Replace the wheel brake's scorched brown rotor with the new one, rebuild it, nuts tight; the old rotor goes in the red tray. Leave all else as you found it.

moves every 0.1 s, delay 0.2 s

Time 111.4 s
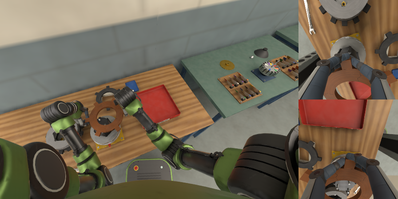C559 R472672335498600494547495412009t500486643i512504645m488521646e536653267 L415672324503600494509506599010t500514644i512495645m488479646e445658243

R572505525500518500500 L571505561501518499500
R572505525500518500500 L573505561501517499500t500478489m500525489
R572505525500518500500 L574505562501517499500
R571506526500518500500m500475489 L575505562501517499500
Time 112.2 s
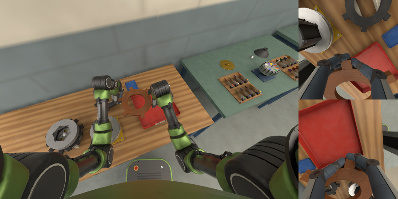C559 R514677351495600494512495401009t500486643i512504645m488521646e549656264 L456677361501600493544506590010t500514644i512495645m488479646e447653272

R555535522500515499500 L566535550501515499500
R541551517500512500500 L551551537501511499500m500526488
R527563511501508500500 L534562524501508499500
R513566505 L517566511
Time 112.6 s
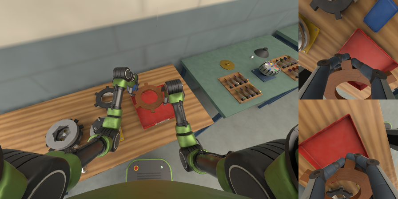C559 R534688359495600494493494400009t500486643i512504645m488521646e552656263 L480688380500600492560506580010t500514644i512495646m488479646e454646286

R504561500i500490496 L507561503
R500547499 L502548499
R498533499 L500534498
R498518500 L500519499
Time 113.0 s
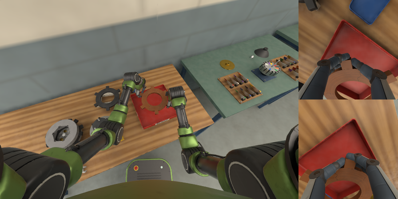C559 R538706361495600495490494401009t500486643i512504645m488521646e553657260 L484706384500600493563506577010t500514644i512495646m488479646e455644289

R498508500
hold
L499499498
hold
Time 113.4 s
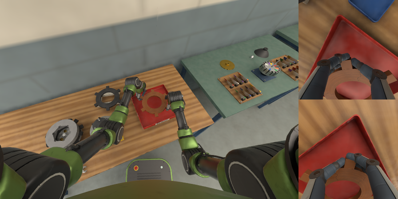C559 R538713361495600495490495401009t500486643i512504645m488521646e553657260 L484713384500600493563505577010t500514644i512495646m488479646e456644290

Rm500474488 L499498498
R498500500500500501500 L499501499499499500500i500511495m500527487
R497505501498500501500 L498506500498500500500
R496512502 L498513501497500500500
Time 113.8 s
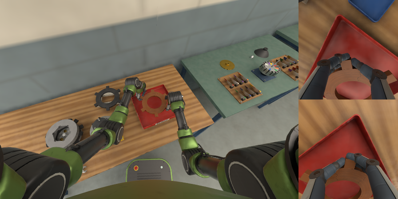C559 R538713361495600495490495401009t500486643i512504645m488521646e553657260 L484713384500600493563505577010t500514644i512495646m488479646e456644290

R496520502498500501500 L498521500
R497525501 L498526500
R498527501 L499528498
R498523500 L499524498
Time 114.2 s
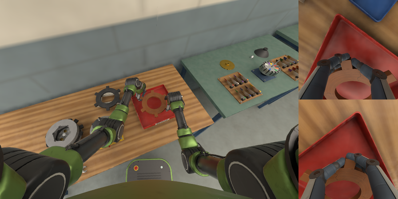C559 R538718361495600493490492401009t500486643i512504645m488521646e553656262 L484718384499600491563508577010t500514644i512495646m488480646e456642293

R498517500 L499518498
R498510500 L499511498
L499504499
hold
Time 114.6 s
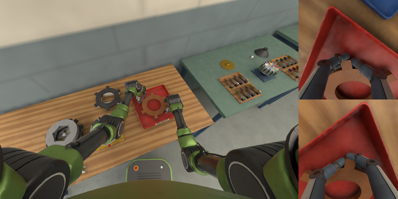C559 R538726361494600492490492401009t500486643i512504645m488521646e553656263 L484726384500600491563508577010t500514644i512495646m488479646e456640295

L499501498
Li500510496m500527486
hold
hold
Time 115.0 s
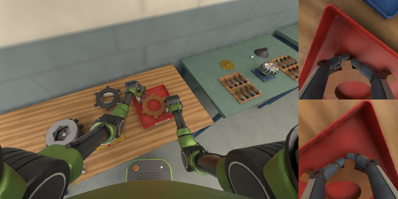C559 R538726361494600493490492401009t500486643i512504645m488521646e553656263 L484726385500600491563507577010t500514644i512495646m488479646e457640296

hold
hold
hold
hold
Rt500521490i500491496m500473487
hold
hold
hold
Lt500479490m500528486
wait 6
Rt500511496i500496499m500485495 Lt500489496i500505498m500515494
R499498499t500501500i500499500m500499500 L498500498t500500501i500501500m500501500
Rt500498500i500501500m500501500 Lt500502500i500499500m500499500
R499497499t500497500i500503500m500502500 L497499498t500503500i500498500m500498500
R500497500t500496500i500503499m500502499 Lt500504499i500497499m500498499
R500496499t500491501i500512500m500507500 L497497499t500510501i500487500m500493500
R500492499t500484501i500523499m500516499 L497493499t500520501i500477500m500483500
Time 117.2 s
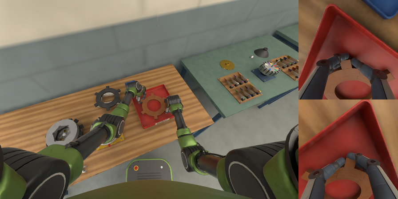C559 R538726361494600493490492401015t500483644i512507646m488524647e553656263 L484726385500600491563507577015t500516644i512493646m488476646e456640296

R500487498t500487501i500526499 L497486499t500516501i500474499m500486500
R499477499t500491501i500520500m500506500 L495476498500499500500t500509501i500482500m500494500
R495470500i500508501m500498500 L491469498i500493500m500502500
R479470505501498500500m500495500 L473470495501497500500i500499501m500505500
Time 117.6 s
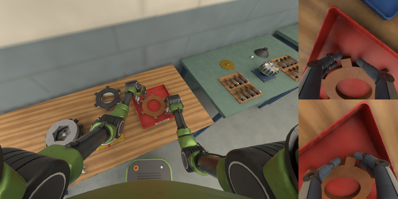C559 R538723361494600493490492401048t500469645i512529645m488538646e553656262 L483724384500600491563507577050t500533645i512470646m488462646e456641294

R459476510501495500500t500499500i500499501 L453477491501495500500
R440482516501493499500m500498500 L433482488501492500500
R428485518501492499500i500499500 L422485486501491500500
R422485520502491500500 L417486485501491500500
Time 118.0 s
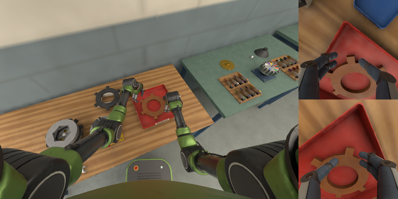C559 R530715363494600494492493401050t500466645i512534646m488534646e550655266 L474715383500600491560507579051t500534646i512466647m488466646e450645288

R421485520502491500500 L416486484501491500500
R422485519502491500500 L417486483501491500500
R424486519502491500500 L420486484501491500500
R432488516502492500500 L427488486501492500500
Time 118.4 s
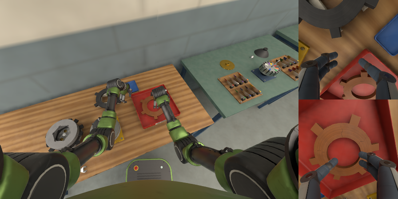C559 R507711370496600495502495400050t500466645i512533646m488533646e542651277 L449711379502600493552505585051t500534646i512467647m488466646e443649280

R442490514501493501500 L438490488501493500500
R459496509501495501500 L456496491501495501500
R475501506 L472501494
R489503502 L487503496
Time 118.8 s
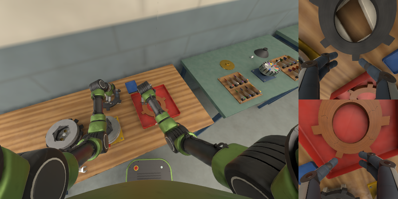C559 R486707375496600496511496401050t500466645i512533646m488533646e532645286 L426707374503600494545504589051t500534646i512467647m488466646e437650277

hold
hold
hold
hold
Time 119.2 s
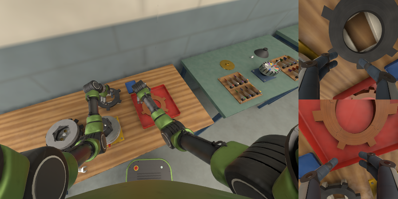C559 R481708376496600496512497401050t500466645i512533646m488533646e530644287 L421708373502600495543504590051t500534646i512467647m488466646e436650277

B500505498
B499515495
B499527491
B499537488
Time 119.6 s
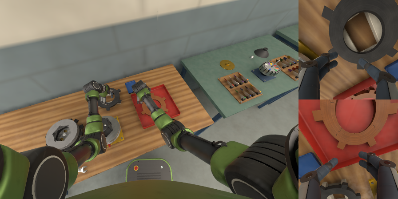C559 R480708376496600496512497401050t500466645i512533646m488533646e528644287 L420708373502600495543504590051t500534646i512467647m488466646e434650277

B499546485
B498553483
B498558481
B499561479
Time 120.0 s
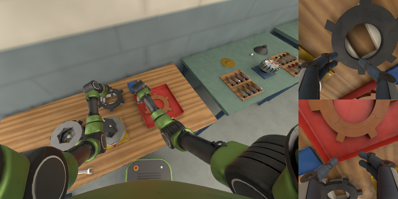C559 R481708376496600496512497401050t500466645i512533646m488533646e530644287 L421708373502600495543504590051t500534646i512467647m488466646e435650277

B499562479
B499561479
B498558481
B499553482
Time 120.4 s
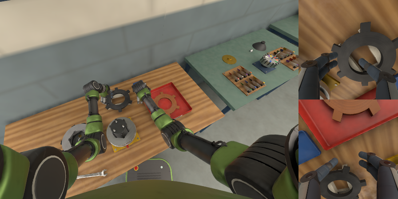C559 R481708376496600496512497401050t500466645i512533646m488533646e531644287 L421708374502600495543504590051t500534646i512467647m488466646e436650277

B499546484
B499538487
B499528491
B499518494
